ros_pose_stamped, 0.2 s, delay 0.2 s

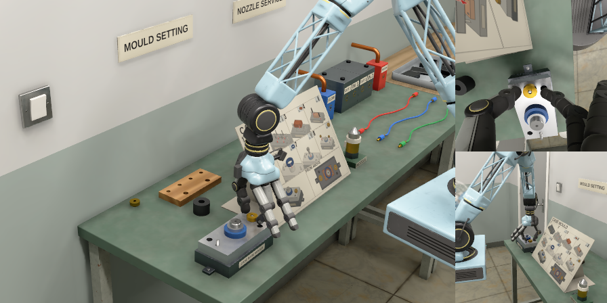R 477 370 94, 1 0 -100, -100 9 -1, 37, tips 0 -31 176, 30 123 159, 0 29 178, -30 124 157. Base. Camera -575 1439 1023, 66 -61 -45, -67 -74 2
pose: {position: {x: 0.4774, y: 0.3700, z: 0.0937}, orientation: {x: -0.675, y: 0.738, z: -0.003, w: 0.003}}
gripper: {position: 0.0367}
thumb: {thumb_x: 0.0000, thumb_y: -0.0314, thumb_z: 0.1760}
index: {index_x: 0.0303, index_y: 0.1227, index_z: 0.1589}
middle: {middle_x: 0.0000, middle_y: 0.0286, middle_z: 0.1782}
ring: {ring_x: -0.0303, ring_y: 0.1242, ring_z: 0.1569}
base: {forward: 0.0000, left: 0.0000, turn_left: 0.000}

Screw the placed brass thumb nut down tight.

pose: {position: {x: 0.4789, y: 0.3694, z: 0.0906}, orientation: {x: -0.909, y: 0.416, z: -0.002, w: 0.003}}
gripper: {position: 0.0356}
thumb: {thumb_x: 0.0000, thumb_y: -0.0300, thumb_z: 0.1756}
index: {index_x: 0.0303, index_y: 0.1252, index_z: 0.1571}
middle: {middle_x: 0.0000, middle_y: 0.0285, middle_z: 0.1781}
ring: {ring_x: -0.0303, ring_y: 0.1243, ring_z: 0.1568}
